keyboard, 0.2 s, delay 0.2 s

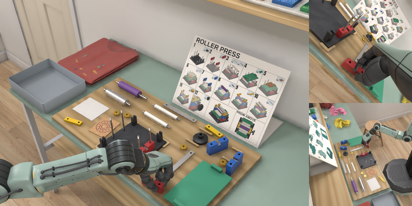R -29 912 724, 14 99 -10, 59 0 81, 14, tips 20 40 148, 30 73 150, 7 73 150, -13 48 73. Base. Camera 965, -3 62 78, 100 4 0

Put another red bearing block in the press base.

> a5 r37 w11 q4 x13 ring 0 1 -2
